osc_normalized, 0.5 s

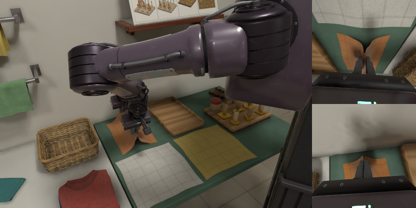R 645 -127 72, 42 -34 -84, -63 -78 0, 2. L 500 -7 71, 34 -28 -90, 63 78 0, 9. Base. Camera 55 621 648, 40 -76 -51, -89 -45 -4

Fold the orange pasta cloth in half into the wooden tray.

[-0.005, -0.010, 0.225, 0.000, 0.000, 0.000, 1.00, -0.004, -0.010, 0.224, 0.010, 0.006, -0.001, 0.90, 0.000, 0.000, 0.000]
